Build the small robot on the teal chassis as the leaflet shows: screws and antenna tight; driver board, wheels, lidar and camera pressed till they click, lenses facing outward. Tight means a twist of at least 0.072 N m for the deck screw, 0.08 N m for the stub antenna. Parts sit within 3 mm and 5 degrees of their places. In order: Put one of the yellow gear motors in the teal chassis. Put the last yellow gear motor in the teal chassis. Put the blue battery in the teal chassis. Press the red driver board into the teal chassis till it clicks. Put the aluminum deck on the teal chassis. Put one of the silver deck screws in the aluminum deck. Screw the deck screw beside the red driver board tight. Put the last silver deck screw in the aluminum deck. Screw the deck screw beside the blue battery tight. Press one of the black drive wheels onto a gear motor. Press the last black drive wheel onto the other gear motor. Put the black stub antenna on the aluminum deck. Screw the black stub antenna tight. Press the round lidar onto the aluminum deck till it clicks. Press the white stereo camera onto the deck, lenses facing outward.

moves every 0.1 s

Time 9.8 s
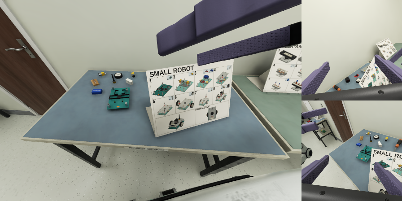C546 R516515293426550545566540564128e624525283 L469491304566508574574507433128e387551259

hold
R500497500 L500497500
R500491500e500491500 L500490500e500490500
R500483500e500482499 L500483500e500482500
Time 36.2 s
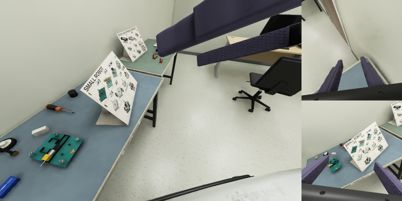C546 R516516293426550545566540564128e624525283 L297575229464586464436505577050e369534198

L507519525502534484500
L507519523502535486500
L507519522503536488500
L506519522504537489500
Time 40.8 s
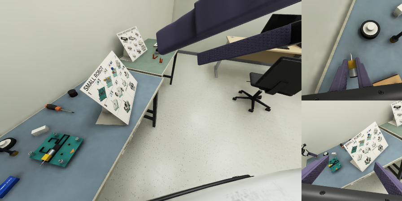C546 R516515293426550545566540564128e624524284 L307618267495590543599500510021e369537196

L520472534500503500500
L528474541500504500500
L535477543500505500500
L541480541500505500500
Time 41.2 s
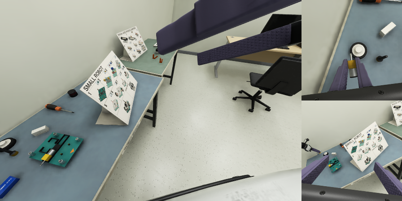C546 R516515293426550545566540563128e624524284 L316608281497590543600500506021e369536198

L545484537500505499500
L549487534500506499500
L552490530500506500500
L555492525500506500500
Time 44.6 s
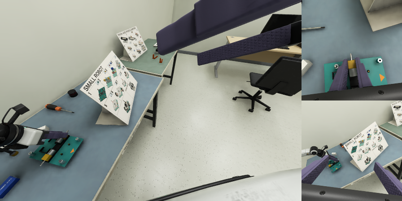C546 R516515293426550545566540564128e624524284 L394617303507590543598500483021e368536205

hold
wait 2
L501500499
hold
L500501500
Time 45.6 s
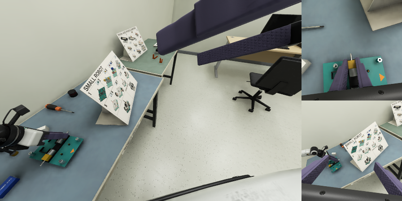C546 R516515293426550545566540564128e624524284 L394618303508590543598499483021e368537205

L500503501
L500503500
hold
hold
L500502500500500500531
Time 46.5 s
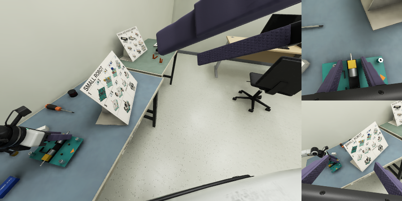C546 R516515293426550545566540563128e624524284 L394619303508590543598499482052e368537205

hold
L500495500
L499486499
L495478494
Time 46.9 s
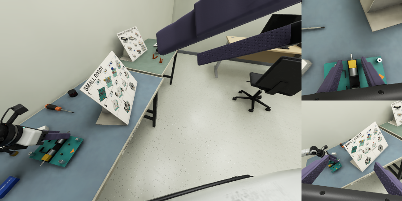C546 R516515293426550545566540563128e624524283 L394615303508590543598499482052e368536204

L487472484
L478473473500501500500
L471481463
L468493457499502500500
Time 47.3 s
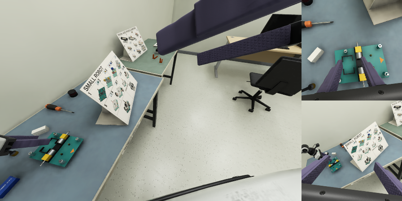C546 R516515293426550545566540564128e624524284 L385606292508590543598500482052e371536188

L470505454e518506453
L472515453500501500500
L475522454500502500500
L477522455
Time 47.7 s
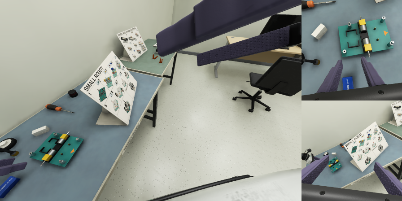C546 R516515293426550545566540564128e624525283 L373612271510590543598500479052e380538169

L477513459
L479507465500501500500
L485506478e510505488
L490507489
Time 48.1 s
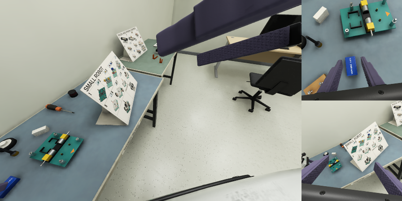C546 R516516293426550545566540564128e624525283 L364616256510590543597500478052e387539160

L495504496
hold
hold
hold
L499504501499499500510
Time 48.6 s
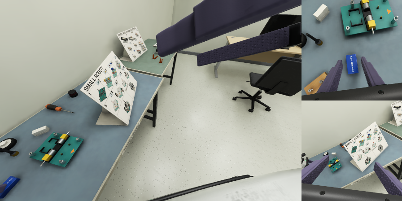C546 R516516293426550545566540564128e624525283 L364617255510590543597500478052e387540159

L499509501
L499513501
L500515501
L500513501
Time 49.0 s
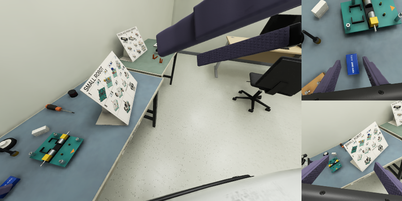C546 R516516293426550545566540564128e624525283 L364622256510590542598499479062e385539161

L500509501
L500505500
hold
hold
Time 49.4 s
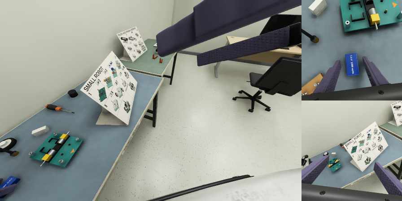C546 R516516293426550545566540564128e624525283 L364625256510590542598500479062e385539162

hold
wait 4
L500500499500499500460
L500500499500499500460
L500500500500500500460
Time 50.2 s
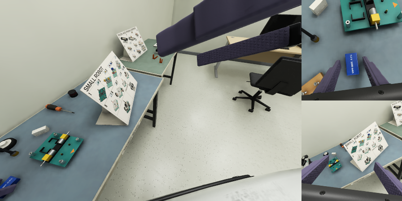C546 R516516293426550545566540564128e624525283 L364625255509590542598500479062e385539162

hold
L500500500500500500460
L500500500500500500463
hold
hold
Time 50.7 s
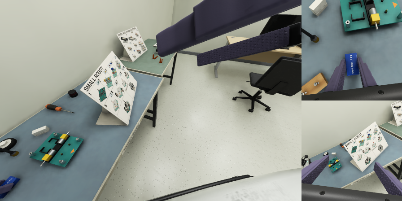C546 R516516293426550545566540564128e624525283 L364625255509590542598500479033e385539162

L500494500
L500485501
L503475506e502500497
L507466513e499501501
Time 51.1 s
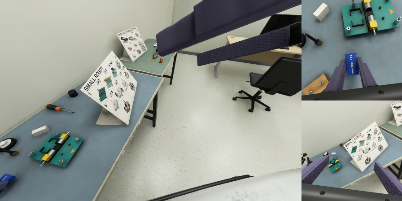C546 R516515293426550545566540564128e624524283 L364616257509590542598500479033e386539161

L511462523500499500500e493499509
L517464535500499500500e486497518
L521472543500499500500e480496529
L523481548500499500500e477497539
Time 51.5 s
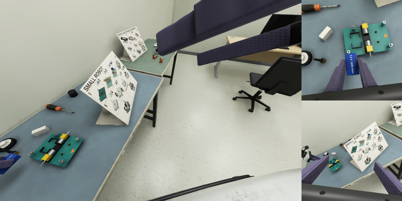C546 R516515293426550545566540564128e624524284 L370603271508590542598500481033e380538169

L524495549
L523509548501499500500
L519521538
L511528523
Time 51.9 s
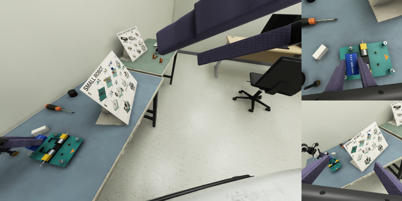C546 R516515293426550545566540563128e624524283 L381607292508590542598500482033e371536188

L504526510
L500517502
L500510499
L500506499
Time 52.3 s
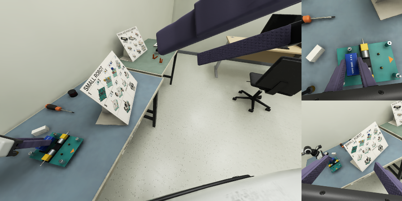C546 R516515293426550545566540564128e624524284 L381614293508590543598500482033e370536192

L500504500
hold
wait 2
L499500499
L499502499500499500500
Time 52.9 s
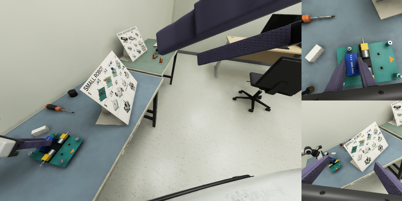C546 R516515293426550545566540564128e624524284 L381615293508590543598500482033e370536192

L500503499
L501503499
L500504500
L500505500
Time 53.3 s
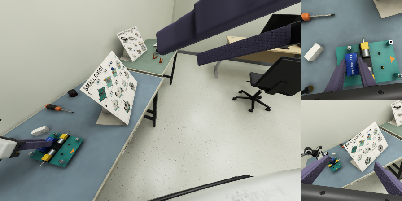C546 R516515293426550545566540563128e624524284 L381617293508590543599500483033e370536192

L500505500
L500505500
L500503500
L500501500
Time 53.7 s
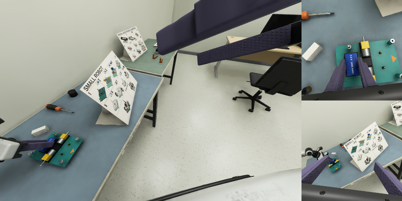C546 R516515293426550545566540563128e624524284 L381619293508590543599500483033e370536193

hold
hold
L500501500500500500515
hold
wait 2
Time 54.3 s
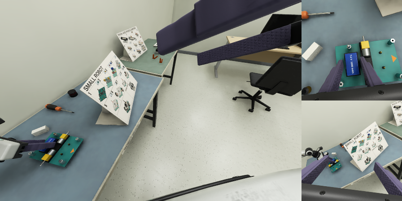C546 R516515293426550545566540563128e624524284 L381619293508590543599500483048e370536193

L500494500
L499484500500500501500
L491476499
L478471496501499501500
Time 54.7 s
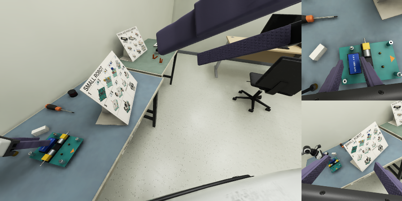C546 R516515293426550545566540563128e624524284 L378611292507590543599501483048e370536191

L463474492501499502500
L450481490501499502500
L443487489502498502500e504502490
L440491489502498503500e503503493
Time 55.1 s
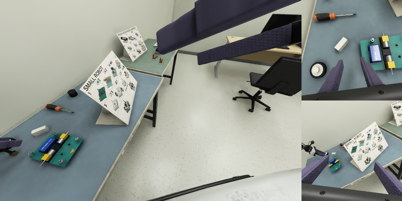C546 R516515293426550545566540564128e624524284 L356603288503589545599504485048e372535185

L443494488501498503500e502502499
L448495490501499502500e499500503
L457497492501499502500e499501506
L468498494
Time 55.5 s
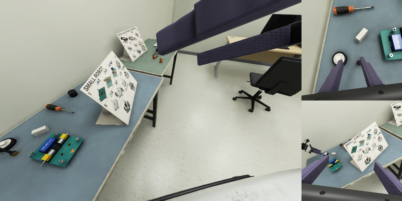C546 R516515293426550545566540564128e624524284 L335602283500588547599507487048e372536186

L480499496
L492500498
L498500499
hold
hold
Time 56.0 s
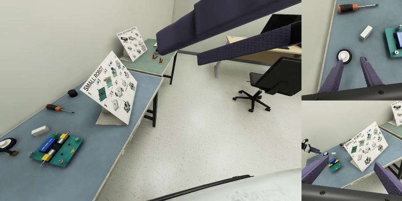C546 R516515293426550545566540563128e624524284 L332601282499588547599507487048e371536187

B500500497
B500500486
B500500471
R501500500 L501500502 B500500457
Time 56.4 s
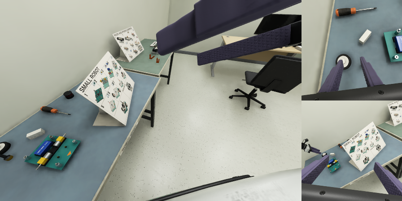C546 R516515293426550545566540564128e624524284 L332601282499588547599507487048e372536187

B500500445
R501500500 L501500501 B500500436
B500500431
L500499501 B500500429
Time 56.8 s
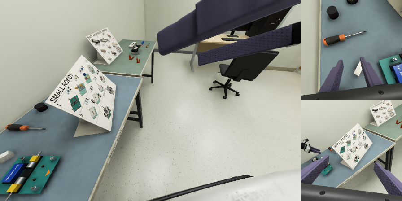C546 R516515292426550545566540563128e626524280 L332601283499588547599507487048e371536191

B500500431
L500500500 B500500436
B500500444
B500500454
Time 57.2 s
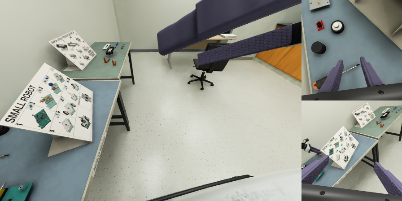C546 R516515292426550545566540564128e624524283 L332601283499589547599507487048e371536187

L500500499 B500500468
R499500500 L499500499 B500500483
L498500498 B503500495
R499500500 L499500498 B511500501
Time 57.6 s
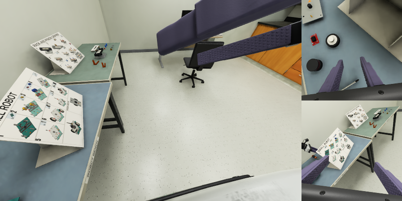C546 R516515292426549545566540564128e624524284 L332601283499589546599508487048e371536187

B522500501
B534500500
B545500499
B553500499
